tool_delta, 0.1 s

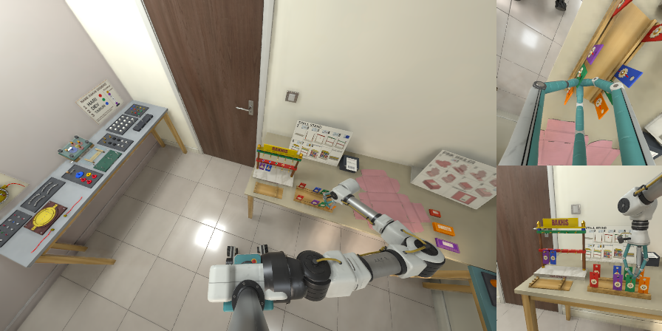R 530 1097 377, 1 100 4, 32 -5 95, 1, tips 0 -7 199, 5 5 199, -5 5 199. Base. Camera 1196, -1 85 53, 100 1 0

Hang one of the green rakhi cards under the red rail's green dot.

R500500500500500500499t500510496i492492496m508493496
